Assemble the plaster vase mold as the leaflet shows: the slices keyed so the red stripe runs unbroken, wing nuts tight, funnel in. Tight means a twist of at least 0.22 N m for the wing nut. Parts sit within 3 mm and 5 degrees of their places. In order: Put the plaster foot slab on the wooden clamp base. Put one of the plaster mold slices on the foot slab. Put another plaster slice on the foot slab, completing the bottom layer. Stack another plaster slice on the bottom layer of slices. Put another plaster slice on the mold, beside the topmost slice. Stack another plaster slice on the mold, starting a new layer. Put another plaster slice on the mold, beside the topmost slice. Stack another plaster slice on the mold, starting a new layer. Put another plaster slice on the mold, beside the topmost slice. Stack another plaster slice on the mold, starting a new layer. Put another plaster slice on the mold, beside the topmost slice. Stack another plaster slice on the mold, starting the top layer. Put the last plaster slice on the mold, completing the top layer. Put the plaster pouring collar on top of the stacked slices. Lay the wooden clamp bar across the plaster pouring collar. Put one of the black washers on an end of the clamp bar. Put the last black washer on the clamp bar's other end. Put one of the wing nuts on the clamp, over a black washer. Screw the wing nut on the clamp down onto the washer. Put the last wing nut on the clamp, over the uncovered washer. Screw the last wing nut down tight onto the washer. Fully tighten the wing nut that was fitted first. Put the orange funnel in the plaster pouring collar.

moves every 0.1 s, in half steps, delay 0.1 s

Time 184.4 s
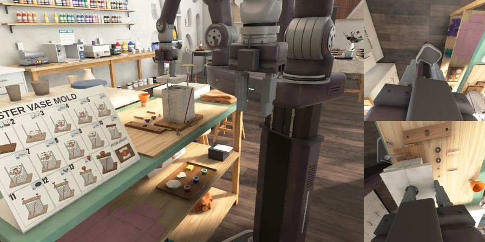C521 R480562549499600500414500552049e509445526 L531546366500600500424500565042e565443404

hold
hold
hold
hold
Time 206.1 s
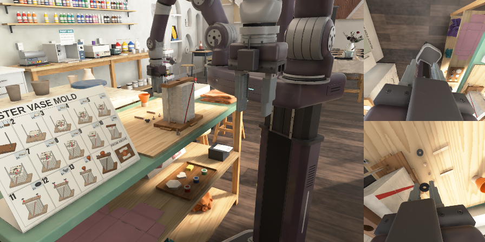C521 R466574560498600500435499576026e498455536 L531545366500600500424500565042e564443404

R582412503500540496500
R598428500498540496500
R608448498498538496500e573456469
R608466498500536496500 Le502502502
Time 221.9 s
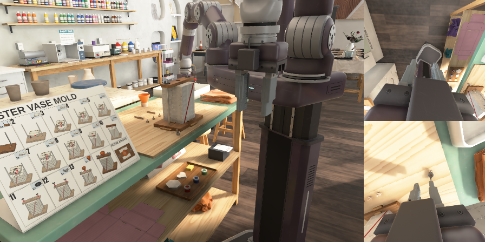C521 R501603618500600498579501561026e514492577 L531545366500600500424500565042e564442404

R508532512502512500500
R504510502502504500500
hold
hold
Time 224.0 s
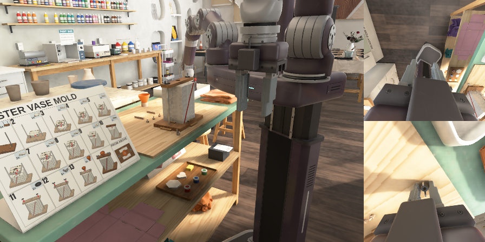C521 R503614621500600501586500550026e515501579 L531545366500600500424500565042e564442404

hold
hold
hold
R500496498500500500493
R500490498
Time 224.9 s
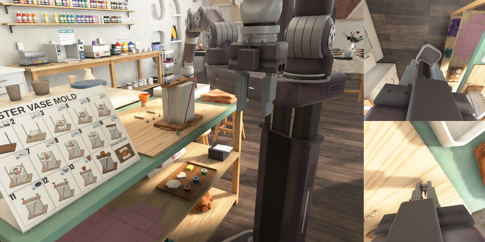C521 R503607621500600501586500550016e515496578 L531545366500600500424500565042e564442404

hold
hold
hold
R500474488502498502500
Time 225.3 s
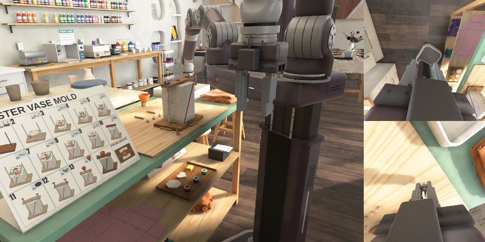C521 R503606621500600500586500550016e515495578 L531545366500600500424500565042e564442404

R498444472502494502500
R499420448500488500500
R497408426498482498500
R496402414498478498500
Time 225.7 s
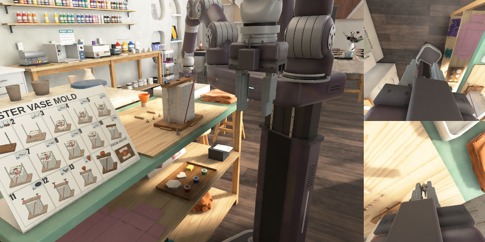C521 R503591611499600502582499557016e515478570 L531545366500600500424500565042e564442404

R496402408496478500500
R498404406496476500500
R498406404498476500500
R498408402498476498500
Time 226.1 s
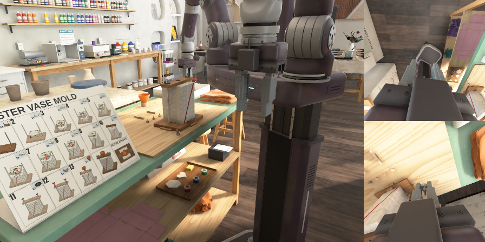C521 R502571592499600502571499570016e517457553 L531545366500600500424500565042e564442404

R498410400496476498500
R498420394496474500500
R500438394496476500500
R504472410496480498500
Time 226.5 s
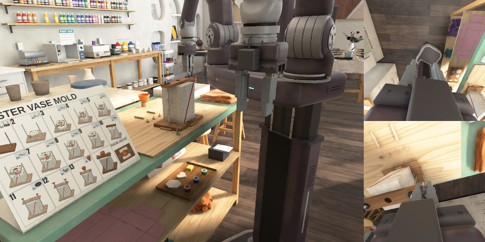C521 R502554570499600502558499582016e522443531 L531545366500600500424500565042e564442404

R505502434496486498500
R503510466
R500506490
hold
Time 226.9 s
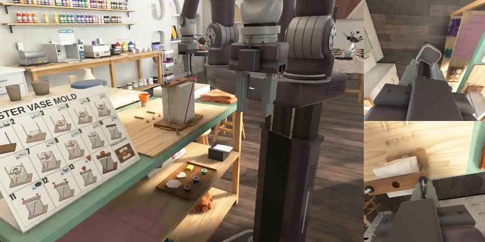C521 R503555561500600500552500585016e523441526 L531545366500600500424500565042e564442404

hold
hold
hold
hold
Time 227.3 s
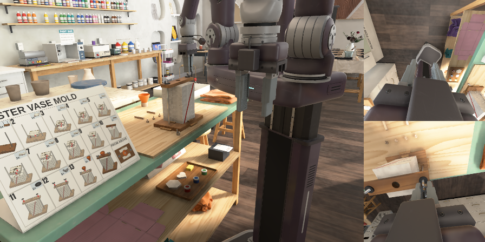C521 R503555561500600500552500585016e523441526 L531545366500600500424500565042e564442404

R500498500
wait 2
R496504500502498502500
R492508500
R494510498
R498510498
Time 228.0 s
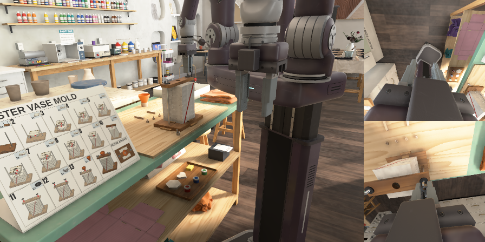C521 R502556562499600501552499586016e522442527 L531545366500600500424500565042e564442404

hold
R502502500
hold
hold
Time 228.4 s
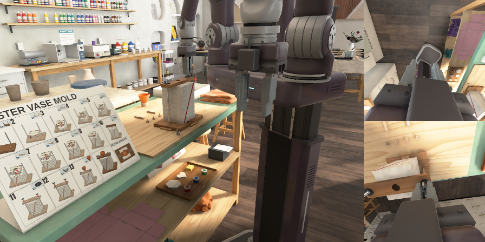C521 R502558561499600501552500586016e521442528 L531545366500600500424500565042e564442404

R500508498
R500514498
R502510500
R502504500500500500526
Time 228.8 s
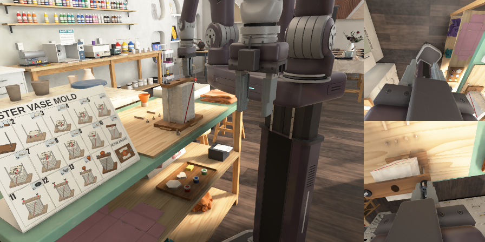C521 R502560561499600501552500586016e521443529 L531545366500600500424500565042e564442404

hold
hold
hold
R500496500
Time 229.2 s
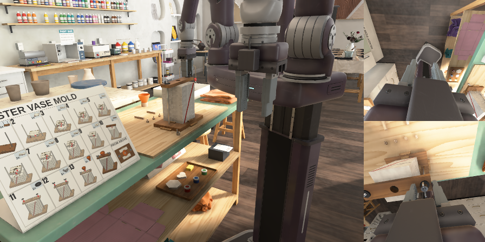C521 R502560561499600501552500586042e520443530 L531545366500600500424500565042e564442404

R504492504
R504490510
R492492518
R480496524
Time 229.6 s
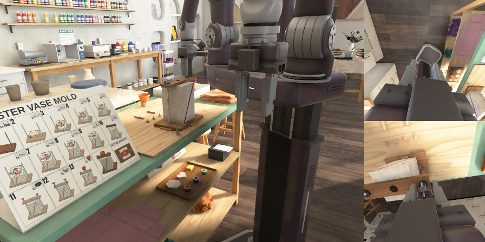C521 R502559563499600501552500586042e521443530 L531545366500600500424500565042e564442404

R480500528
R488500528
R500498526
R512498524
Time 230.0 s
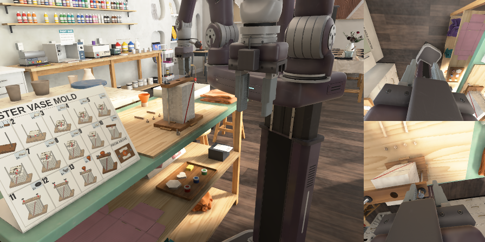C521 R498559569500600501552500586042e519445534 L531545366500600500424500565042e564442404

R520498520
R524498516
R528498508
R532500497
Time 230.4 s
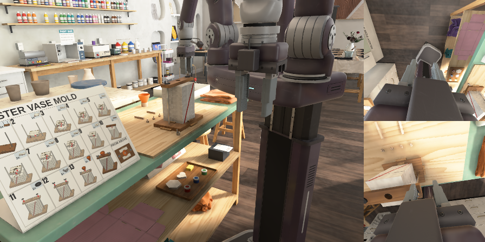C521 R502559573499600501552500586042e521445535 L531545366500600500424500565042e564442404

R536500485
R536500477
R532498473
R524498472
